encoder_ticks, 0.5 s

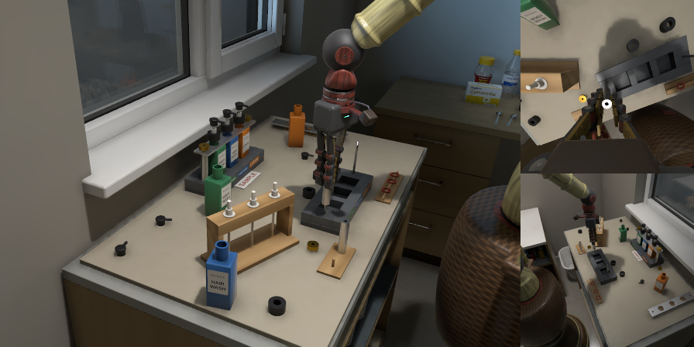R joints -42 1 24 110 0 45 41, 373 313 144, 0 0 -100, 3 -100 0, 15. Torso joints 165. Base. Camera -242 1075 655, 66 -59 -47, -66 -75 3
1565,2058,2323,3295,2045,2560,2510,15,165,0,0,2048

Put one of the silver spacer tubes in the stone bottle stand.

1564,2073,2345,3301,2045,2513,2512,32,165,0,0,2048
